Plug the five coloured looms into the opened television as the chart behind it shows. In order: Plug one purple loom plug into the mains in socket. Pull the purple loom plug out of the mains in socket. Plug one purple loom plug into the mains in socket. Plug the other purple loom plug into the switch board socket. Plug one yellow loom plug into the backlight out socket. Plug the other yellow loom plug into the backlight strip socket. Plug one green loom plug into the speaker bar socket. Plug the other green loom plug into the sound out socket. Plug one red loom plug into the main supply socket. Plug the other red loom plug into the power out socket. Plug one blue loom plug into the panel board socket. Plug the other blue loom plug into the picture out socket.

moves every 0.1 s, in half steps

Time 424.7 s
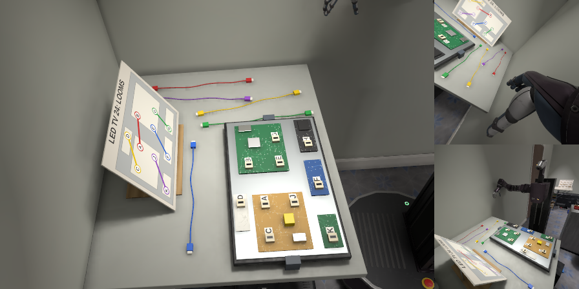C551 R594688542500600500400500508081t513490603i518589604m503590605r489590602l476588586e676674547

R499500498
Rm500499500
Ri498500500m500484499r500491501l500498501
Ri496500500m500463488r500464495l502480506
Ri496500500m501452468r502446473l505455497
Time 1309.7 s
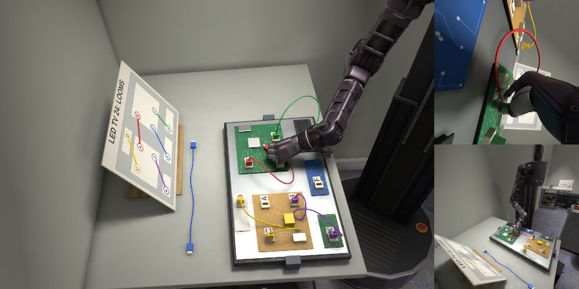C551 R528745438447563557427500431000t513529605i514548606m506537562r492534555l482533550e601691482

Ri500494500
Rt500505500i501494499
Rt500506500i501493498
hold
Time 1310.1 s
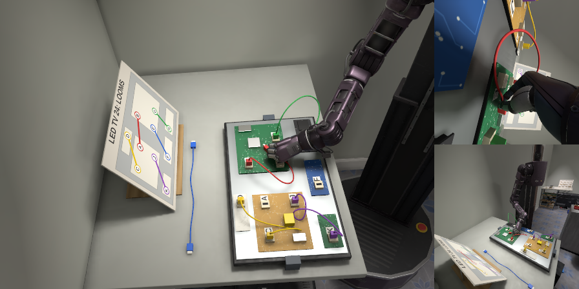C551 R528745438447563557427500431000t513532605i514545606m506537562r492534555l482533550e601691482

Rt500506499i501496499
Rt501510496i502488496l500500499
Rt501517493i503481492m500500497r500500497l500500498
Rt502521491i504477490
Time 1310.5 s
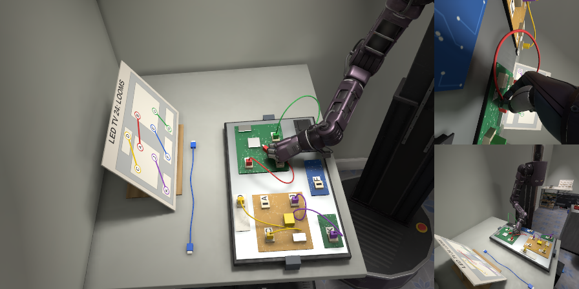C551 R528745438447563557427500431000t514533605i515543606m506537561r492534554l482533549e601691482

Rl501500498
Rm500500497r500500498l501500498
Rr500500498
R502498501m500500497r500500498l500500498
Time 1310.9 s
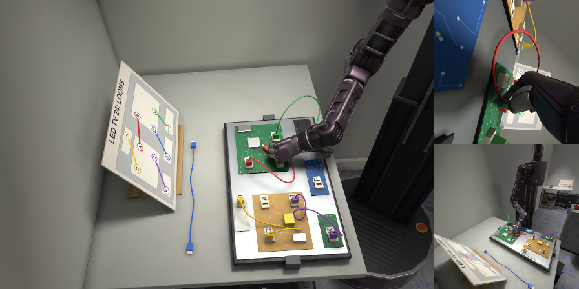C551 R528745438447563557427500431000t513533605i514543605m506537557r492534551l483533547e601691482

R502494501m500500497r500500498l500500498
R501488498r500500498
R501478498m500500498r500500498l500501498
R501472498m500501498r500501498
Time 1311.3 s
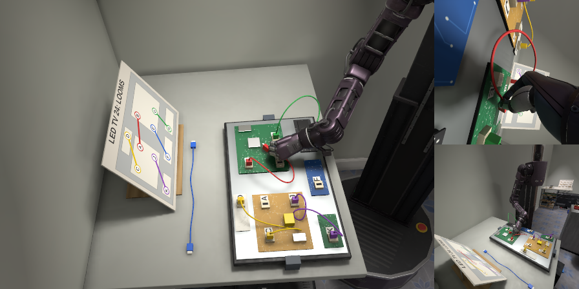C551 R528742438447563557427500431000t513533605i514543605m506537554r492534549l482533544e602691483

R501468498
R501470498l500501499
R502478501r500501499
R502486501
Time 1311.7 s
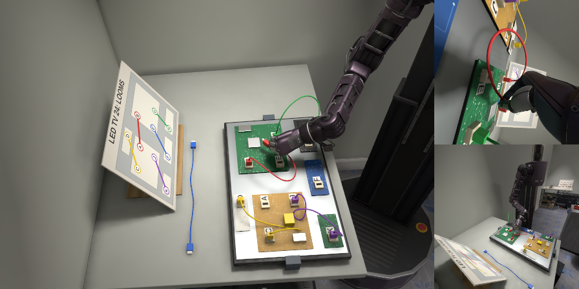C551 R528737438447563557427500431000t513533605i514543605m506538553r492535548l482535543e602691485

Rl500501499
Rr499501499
hold
hold
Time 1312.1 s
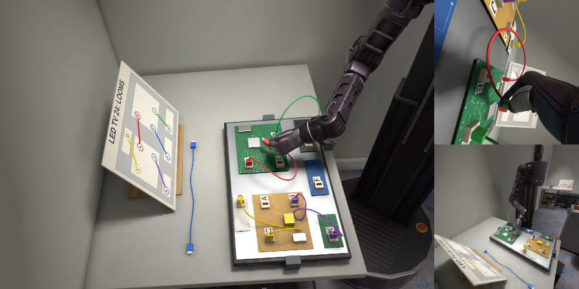C551 R528736438447563557427500431000t513533605i514543605m506538553r491536547l482535543e602691485

hold
R503494497
R506488495
R509482497498500501500
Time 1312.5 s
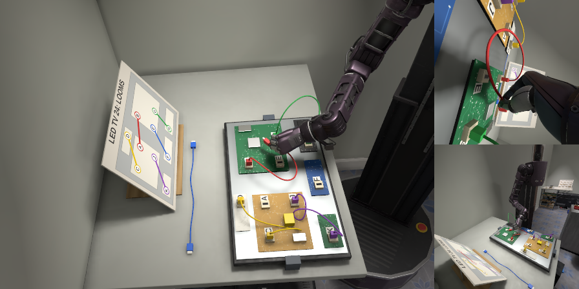C551 R528735438447563557427500431000t513533605i514543605m506538553r491536547l482535542e602691485

R512476493495500503500
R516468490492498506500
R520464489488496507500
R523458486483496509500
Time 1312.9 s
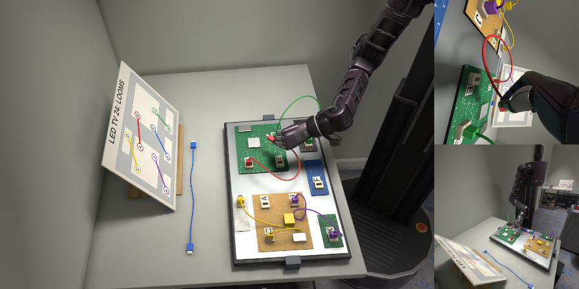C551 R532728436444565551429492430000t513533605i514543605m506538553r491536547l482535542e605690487

R526454483476496510500
R527454481472494508500e519490527
R525460480469494507500
R521466477465494504500
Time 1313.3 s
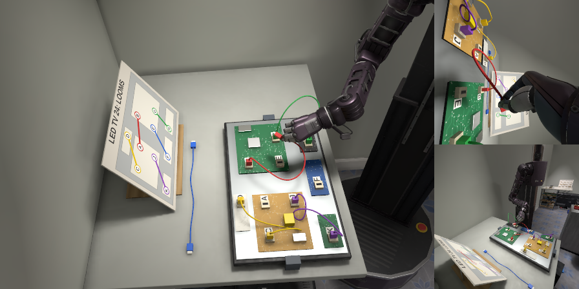C551 R537719432438571534432474431000t513533605i514543605m506538553r491536547l482535542e609688492

R518470474462494501500
R516474474463494499500
R516478474464496495500
R513482472463498491500
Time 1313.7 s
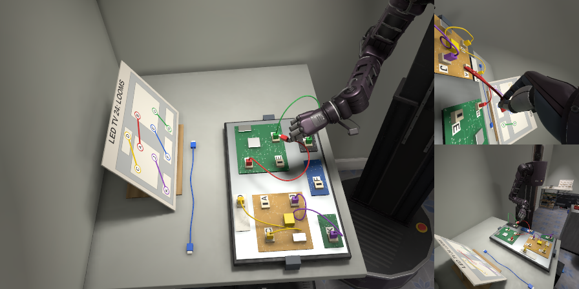C551 R540715426440579512433458438000t513533605i514543605m506538553r491536547l482535542e613687495

R511484470463500491500e496498507
R511488472464500489500e484496512
R509488471464500487500e489498507
R507490471465502485500e501500498
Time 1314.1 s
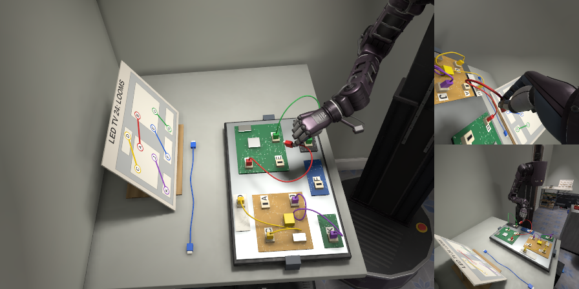C551 R542712420447584491429450451000t513533605i514543605m506538553r491536547l482535542e612687496

R507490471465502485500
R505492470466504481500
R503494470467504479500
R497496468468504480500e485506489
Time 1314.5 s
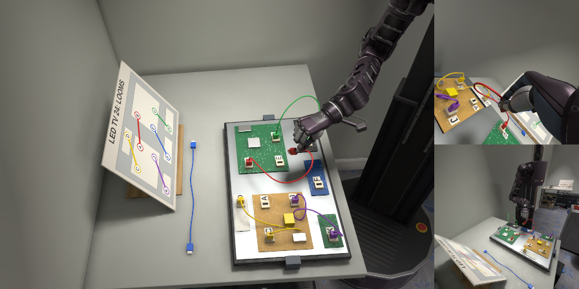C551 R543711413458586471421449465000t513533605i514543605m506538553r491536547l482535542e613688493

R493498469469506478500e477508487
R489498467472508475500e477510480
R486498464475508474500e480512471
R482500461475510474500e474510467
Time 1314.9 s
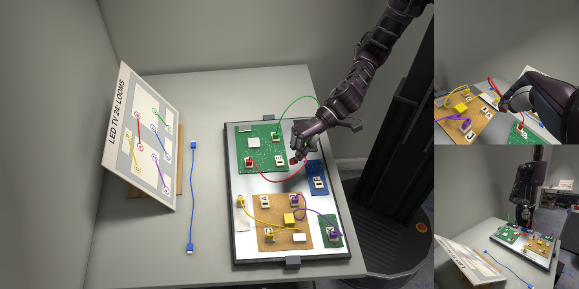C551 R541710406471585456411459479000t513533605i514543605m506538553r491536547l482535542e608690489

R480504463477512472500e466508469
R477508464480514471500e465508464
R474512467483514472500
R471516470483516472500
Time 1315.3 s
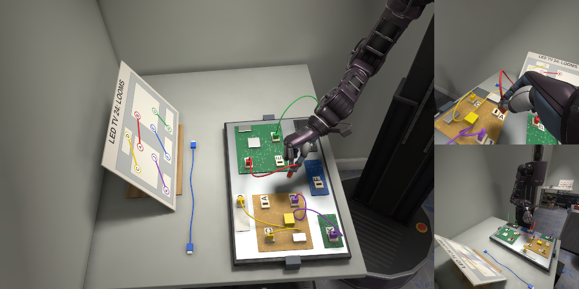C551 R536712399483583446403476493000t513533605i514543605m506538553r491536547l482535542e602692482

R468522474485520473500e475506459
R464528481487524475500e471504464
R463532485486526477500e477504466
R464534489487524481500e480502469
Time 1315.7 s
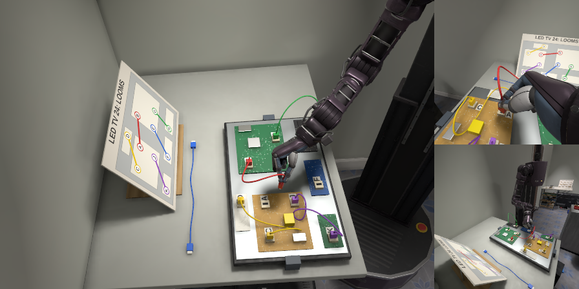C551 R528718395488579440401494512000t513533605i514543605m506538553r491536547l482535542e597693474

R465536492489522486500e481500473
R468538495490520491500e487500475
R472538496492518493500e491500474
R476532495495512494500e487498481
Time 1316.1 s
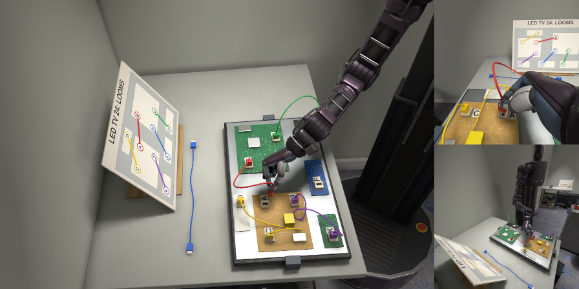C551 R521727393486576437403503525000t513533605i514543605m506538553r491536547l482535542e594693467

R482528497497508497500e481496492
R486520498e484498497
R492516498500502500500e491498495
R497510497
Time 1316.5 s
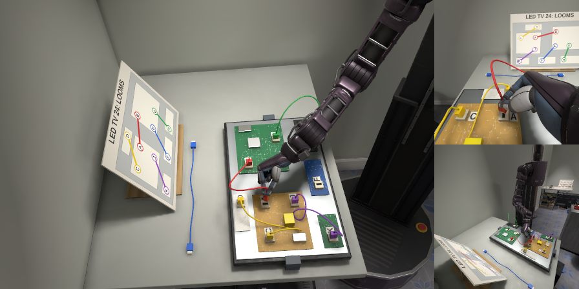C551 R519731393485576436404504527000t513533605i514543605m506538553r491536547l482535542e592692467

R499506498
hold
hold
hold
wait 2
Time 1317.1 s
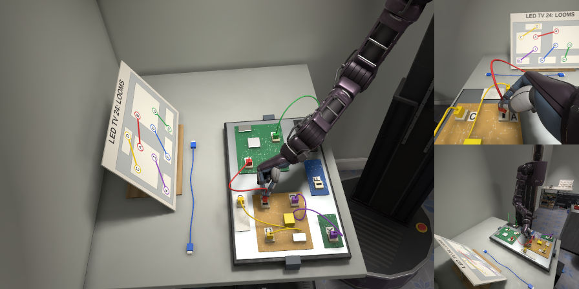C551 R518731393485576436404504527000t513533605i514543605m506538553r491536547l482535542e591692466

R504500499502510501500e506502493
R507502498501522502500e512504483
R507502496501528502500e514504475
R507502496501530502500e511504472
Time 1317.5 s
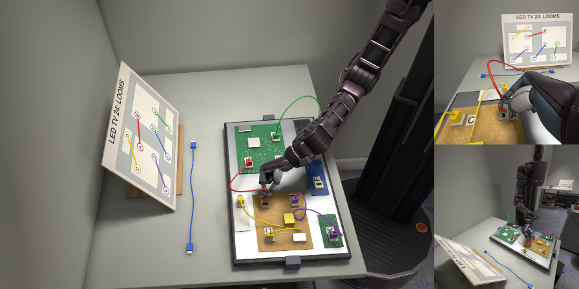C551 R519732393475576440409502541000t513533605i514543605m506538553r491536547l482535542e593693463

R505502497501534502500e508502467
R505502497503536503500e505500464
R506504495503536503500e500498460
R506502493503538505500e498496458
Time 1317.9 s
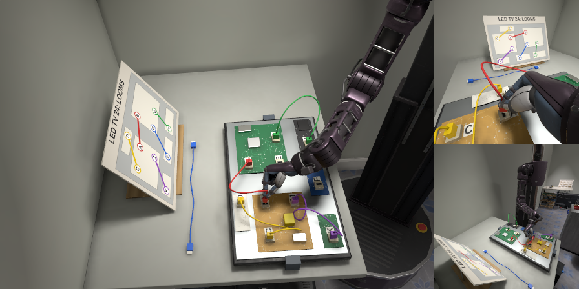C551 R519732392459576449422500563000t513533605i514543605m506538553r491536547l482535542e594693456

R507502496503540505500e502494451
R507502496503540503500
R506502495503538503500
R506502495501538502500e510488434
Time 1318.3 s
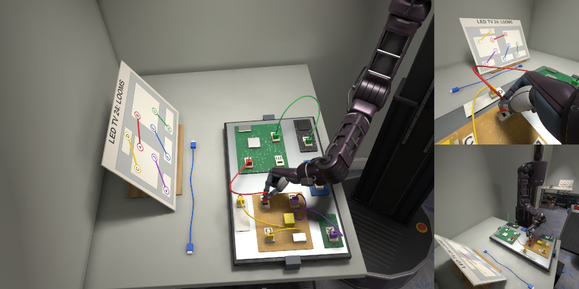C551 R520733392445575464442497582000t513533605i514543605m506538553r491536547l482535542e595691445

R506504495501538502500
R506504493503536503500
R504502495503534503500
R503500497501532502500e493472439
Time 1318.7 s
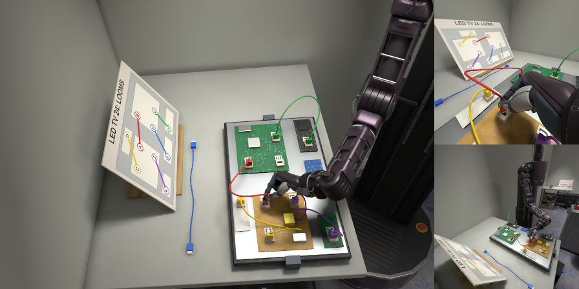C551 R520733392436575480465495593000t513533605i514543605m506538553r491536547l482535542e595687432

R503500497501530502500e498468437
R506502495501526502500e498466439
hold
R502500499502506501500
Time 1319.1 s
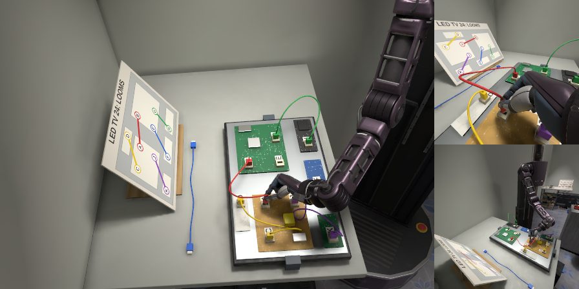C551 R520734391433574490479493597000t513533605i514543605m506538553r491536547l482535542e594682422

hold
R502498501500500500500
hold
hold
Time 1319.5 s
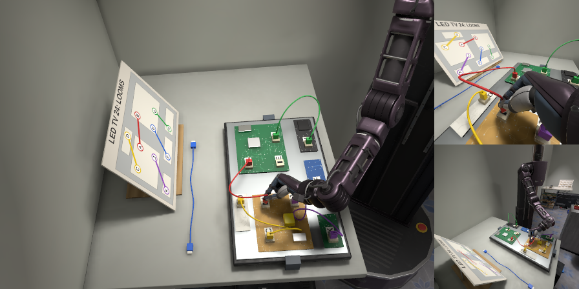C551 R520734391433574491479493598000t513533605i514543605m506538553r491536547l482535542e594681421

hold
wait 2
R503498503
hold
hold
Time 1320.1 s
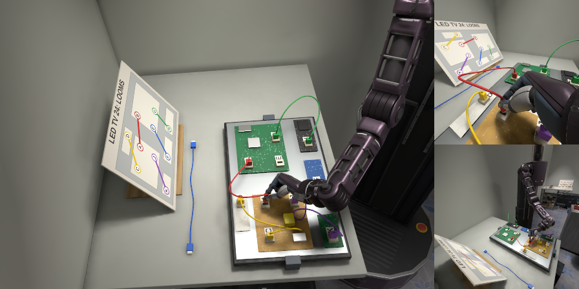C551 R520734392433574491479493598000t513533605i514543605m506538553r491536547l482535542e594682422

hold
R501500502489500503500
R500502506475500505500e515522532
R502502513469500505500e517530547
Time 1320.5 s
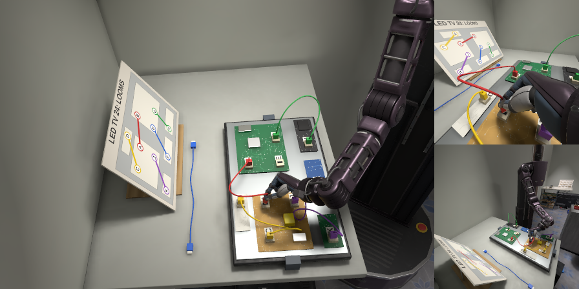C551 R520734392432572485479501598000t513533605i514543605m506538553r491536547l482535542e596684424

R500502513465500506500e514530552
R500502513463500505500e510526555
R501502511465498506500e507522554
R502502507469498507500e503518551
